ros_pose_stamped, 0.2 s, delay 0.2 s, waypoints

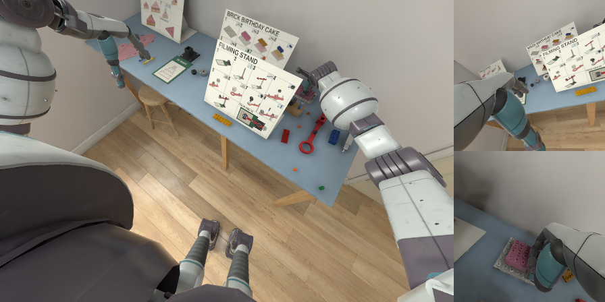R 930 -197 21, 6 8 -99, 92 -38 3, 0, tips 25 51 127, 28 68 129, 9 54 87. L 489 449 343, 0 0 -100, -100 0 0, 119, tips 21 14 152, 30 -130 154, 6 -130 154. Base. Camera 155 19 681, 39 13 -91, 31 -95 0
right_pose: {position: {x: 0.9296, y: -0.1974, z: 0.0213}, orientation: {x: -0.829, y: -0.557, z: -0.049, w: 0.016}}
right_gripper: {position: 0.0000}
right_thumb: {thumb_x: 0.0248, thumb_y: 0.0512, thumb_z: 0.1269}
right_index: {index_x: 0.0282, index_y: 0.0684, index_z: 0.1294}
right_middle: {middle_x: 0.0088, middle_y: 0.0545, middle_z: 0.0874}
left_pose: {position: {x: 0.4887, y: 0.4492, z: 0.3432}, orientation: {x: -0.707, y: 0.707, z: -0.001, w: 0.000}}
left_gripper: {position: 0.1190}
left_thumb: {thumb_x: 0.0214, thumb_y: 0.0135, thumb_z: 0.1519}
left_index: {index_x: 0.0299, index_y: -0.1296, index_z: 0.1536}
left_middle: {middle_x: 0.0058, middle_y: -0.1301, middle_z: 0.1545}
base: {forward: 0.0000, left: 0.0000, turn_left: 0.000}

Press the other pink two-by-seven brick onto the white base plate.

right_pose: {position: {x: 0.9249, y: -0.1959, z: 0.0217}, orientation: {x: -0.829, y: -0.558, z: -0.036, w: 0.021}}
right_gripper: {position: 0.0009}
right_thumb: {thumb_x: 0.0249, thumb_y: 0.0512, thumb_z: 0.1295}
right_index: {index_x: 0.0283, index_y: 0.0653, index_z: 0.1312}
right_middle: {middle_x: 0.0088, middle_y: 0.0545, middle_z: 0.0807}
left_pose: {position: {x: 0.4934, y: 0.4488, z: 0.3433}, orientation: {x: -0.707, y: 0.707, z: 0.000, w: 0.000}}
base: {forward: -0.0001, left: 0.0002, turn_left: 0.000}
